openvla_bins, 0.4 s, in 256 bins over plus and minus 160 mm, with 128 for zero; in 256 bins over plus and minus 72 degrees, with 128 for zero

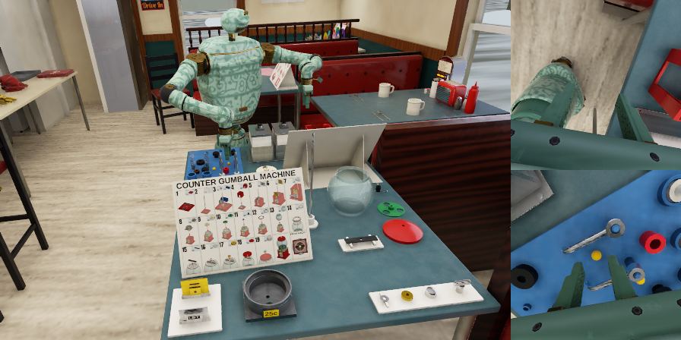R -135 -71 1717, 5 88 47, -14 47 -87, 32. L 293 -380 1995, 5 88 46, 12 46 -88, 56. Base. Camera 778, -4 -89 -46

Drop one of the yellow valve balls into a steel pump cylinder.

129 148 138 128 128 128 75 128 128 128 128 128 128 129 128 128 128
